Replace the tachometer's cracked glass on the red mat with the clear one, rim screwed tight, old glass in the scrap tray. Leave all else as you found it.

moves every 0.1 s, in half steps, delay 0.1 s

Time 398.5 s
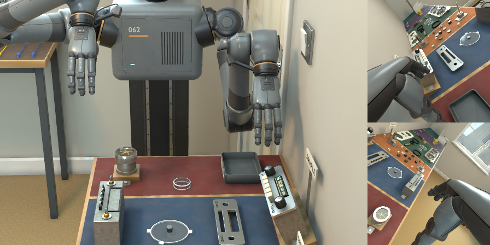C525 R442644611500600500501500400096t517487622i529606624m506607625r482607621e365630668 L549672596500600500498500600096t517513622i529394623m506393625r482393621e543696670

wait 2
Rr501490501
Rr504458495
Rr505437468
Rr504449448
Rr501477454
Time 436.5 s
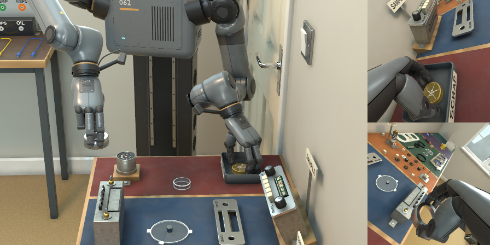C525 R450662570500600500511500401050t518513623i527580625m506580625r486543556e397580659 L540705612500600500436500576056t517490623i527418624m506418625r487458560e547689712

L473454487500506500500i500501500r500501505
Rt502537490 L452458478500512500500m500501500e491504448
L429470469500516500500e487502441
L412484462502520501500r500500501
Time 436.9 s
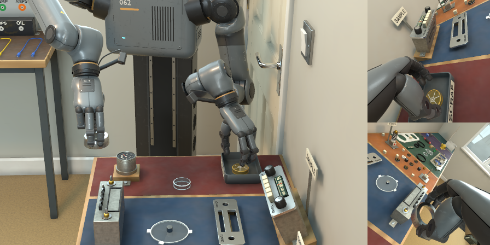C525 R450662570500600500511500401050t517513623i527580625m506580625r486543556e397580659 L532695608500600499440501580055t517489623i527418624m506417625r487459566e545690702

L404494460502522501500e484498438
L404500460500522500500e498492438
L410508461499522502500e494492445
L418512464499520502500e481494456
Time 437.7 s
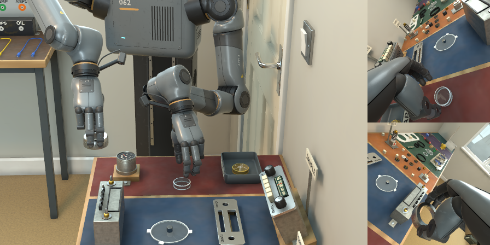C525 R450662570500600500511500401050t516513623i527580625m506580625r486543556e397580659 L500697594500600500463500593054t517489623i527418624m506418625r487459566e539688683

hold
hold
L500506500
L500516500
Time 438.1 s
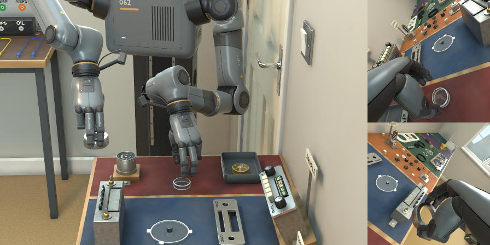C525 R450662570500600500511500401050t516513623i527580625m506580625r486543556e397580659 L500697594500600500463500593054t517489623i527418624m506418625r487459566e539688684

L501526498
L501532498
L500532500
L502528501
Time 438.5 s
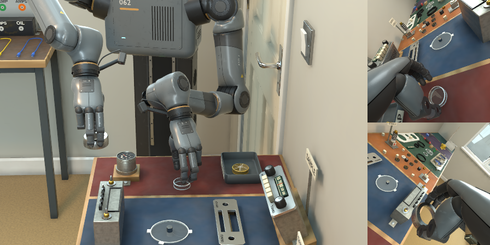C525 R450662570500600500511500401050t516513623i527580625m506580625r486543556e397580659 L500703594500600500463500593054t517489623i527418624m506418625r487459566e540689686

L502522501
L500516500
L499512502
L499506502
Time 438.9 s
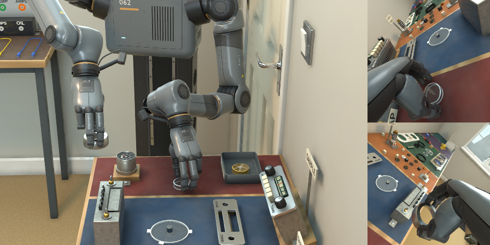C525 R450662570500600500511500401050t516513623i527580625m506580625r486543556e397580659 L500707594500600500463500593054t517489623i527418624m506418625r487459566e540689688

L500502500
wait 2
L500500500t500495500i500505500m500505500
hold
Lt500495500i500505500m500505500
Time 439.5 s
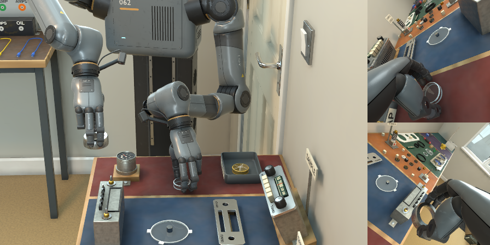C525 R450662570500600500511500401050t516513623i527580625m506580625r486543556e397580659 L500707594500600500463500593050t517487623i527421624m506420624r487459566e540689688

Lt500496500i500505500m500505500
Lt500496500i500505500m500505500
L500498500500498500500i500504500m500505500
Lt500501500i500499500m500505500
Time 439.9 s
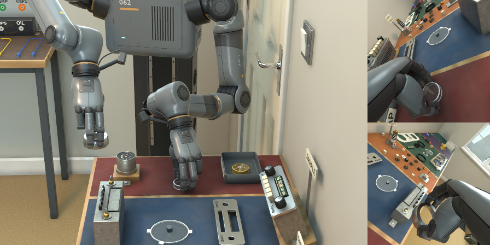C525 R450662570500600500511500401050t516513623i527580625m506580625r486543556e397580659 L500707594500600500463500593041t517483623i526425625m506426625r487459566e540689687

Lt500496500i500501500m500501500
L499496502t501489499i500504500m500503499r500500498
L499490502t501483497i499508499m500505498r500500497
L494474501500502500500t501484497m500507497
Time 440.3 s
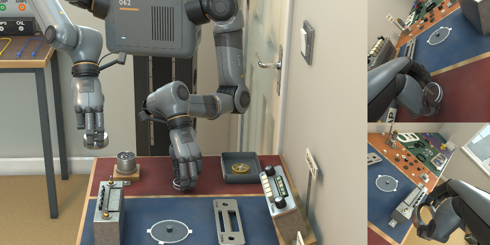C525 R450662570500600500511500401050t516513623i527580625m506580625r486543556e397580659 L500707594500600500462500593039t517482624i526425625m506427625r487459565e540689687

L488460504500504500500t501484497i499510498m500509497r500500497
L472446510500508500500m500509498r500500497e498494470
L456436516500512500500e504488455
L442436521500516500500m500508498r500500497e491486456
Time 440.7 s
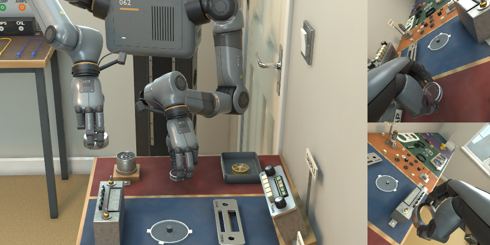C525 R450662570500600500511500401050t516513623i527580625m506580625r486543556e397580659 L495697596500600500467500594038t517481623i526426625m506428624r487459562e539688681

L430440525500518500500e476488460
L421456528500522500500e478486461
L415476530502524501500r500499498e483486464
L414492531502524501500e481488471
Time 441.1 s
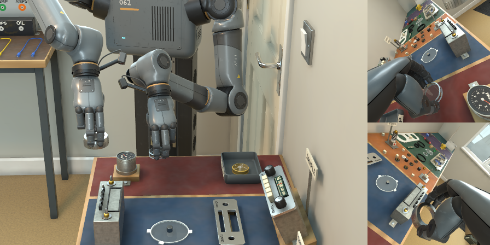C525 R450662570500600500511500401050t516513623i527580625m506580625r486543556e397580659 L480686601500600499481501598038t517481623i526426625m506428625r487459559e535685673

L418500529500522500500e490486469
L437504522500518500500r500499499e495488475
L461506515502512501500
L483504508
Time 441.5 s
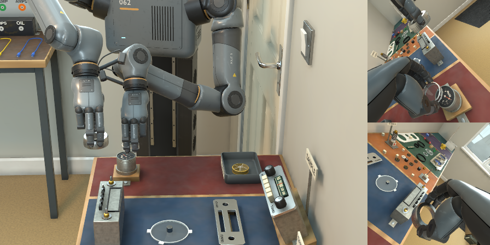C525 R450662570500600500511500401050t516513623i527580625m506580625r486543556e397580659 L464686607501600500496500600038t517481623i526426625m506428625r487458557e533683668

hold
hold
L498514503
L494526508499502502500
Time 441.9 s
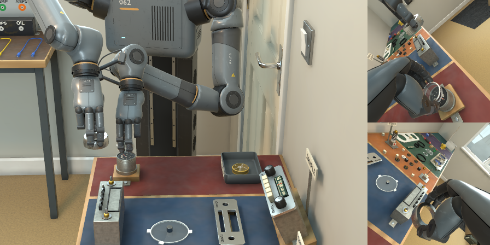C525 R450662570500600500511500401050t516513623i527580625m506580625r486543556e397580659 L463687607500600500497500600038t517481623i526426625m506428625r486458557e533683669

L498526503
L504516498
L506510494
L504508493
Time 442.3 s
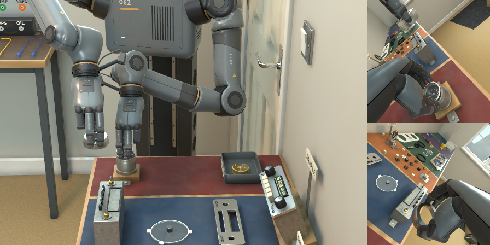C525 R450662570500600500511500401050t516513623i527580625m506580625r486543556e397580659 L463692608499600500498500600038t517481623i526426625m506428625r486458557e535684671

L502508497
L500508500
hold
hold
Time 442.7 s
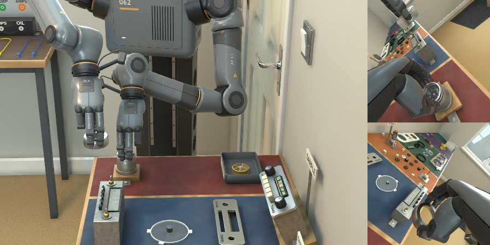C525 R450662571500600500511500401050t516513623i527580625m506580625r486543556e397580659 L463693607499600499498501600038t517482623i526427625m506428624r486458557e535684671

L500500500500500500500
hold
hold
hold
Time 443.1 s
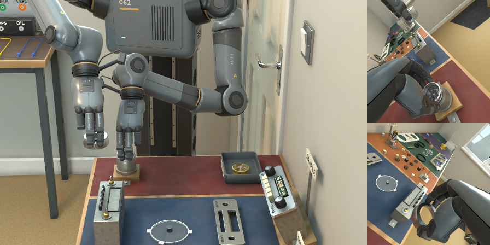C525 R450662570500600500511500401050t516513623i527580625m506580625r486543556e397580659 L463692607499600499498501600038t516482623i526427625m506428624r486458557e535684671

L501504498t502486498i499507499m500506499
L503506499501498498500t501494499i500503499m500503499
Lt500501500i500499500m500499500
Li500499500
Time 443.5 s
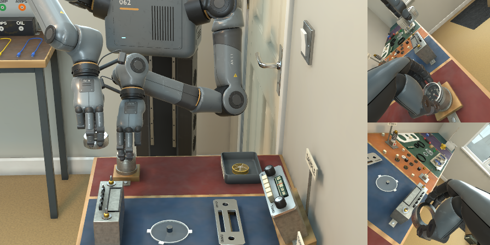C525 R450662571500600500511500401050t516513623i527580625m506580625r486543556e397580659 L463693607500600499497501600039t517483624i526426624m506428624r486458557e535684671

Lt500501500i500498500m500497501
Lt500501500i500497500m500496501
L500498500t500503500i500495500m500493501
L500486500t500505500i501494500m500492500r500501504
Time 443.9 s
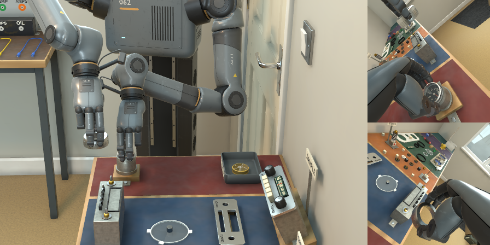C525 R450662570500600500511500401050t516513623i527580625m506580625r486543556e397580659 L463693607500600499497501600044t517485624i526424624m506425624r486458557e535684671

L500470500t500504500r500502506
L499462502t500502500r500502507
L499464502r500501505
L500474500r500500504
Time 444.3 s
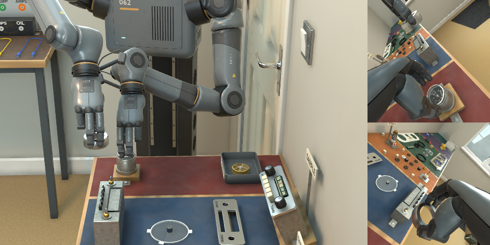C525 R450662570500600500511500401050t516513623i527580625m506580625r486543556e397580659 L463687607500600499497501600054t517489624i527419624m506418624r487460564e532683669

L500488500t500499500
L500496500
Rt505537490
hold
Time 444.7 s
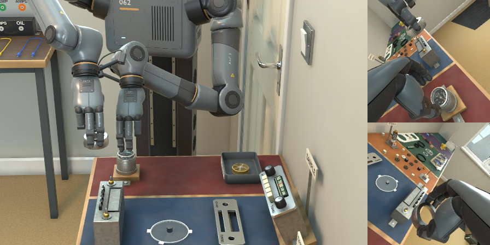C525 R450662570500600500511500401050t516513623i527580625m506580625r486543556e397580659 L463684607500600500497500600054t517489624i527418624m506418624r487460567e532683668

hold
hold
hold
L498500499
hold
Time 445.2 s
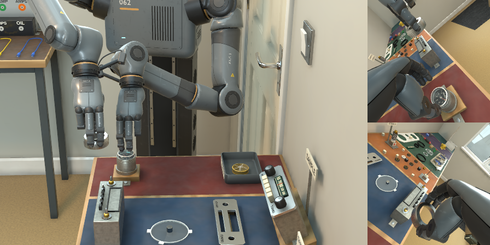C525 R450662570500600500511500401050t518513623i527580625m506580625r486543556e397580659 L463684607500600499497501600054t517488624i527418624m506418624r487460567e532683668

hold
hold
L504500498
L521502487503498499500e513496495
L550506469507498497500e534492489
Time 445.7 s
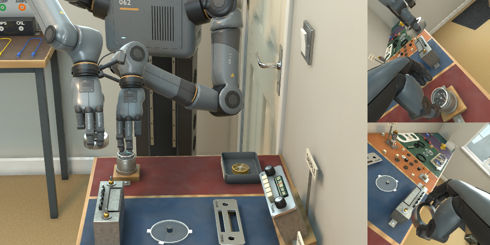C525 R450662570500600500511500401050t518513623i527580625m506580625r486543556e397580659 L465685606500600500497500600054t517488624i527418624m506418624r487460567e533682667

Rt503537490i499481496 L585504446507496497500e554486484
L616498428508496498500e574480483
L640482421508498498500e588470480
L652462424504498501500e596460483
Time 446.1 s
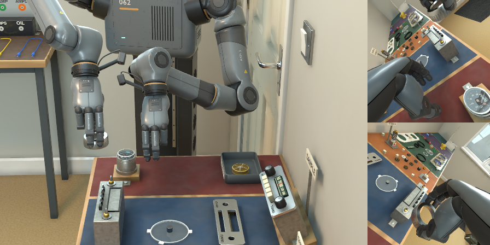C525 R450662570500600500511500401050t517513623i527580624m506580625r486543556e397580659 L488684592502600507494493600054t517488624i527418624m506418624r487460567e548678664

L657438432e600450488
L498500503
hold
hold
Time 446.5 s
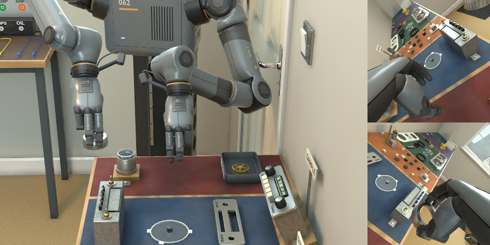C525 R449662570500600500511500401050t517513623i527580624m506580625r486543556e397580659 L495682588501600507494493600054t516488624i527418624m506418624r487460567e552676663

hold
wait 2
Le483512508
Le456526519
Le440532525
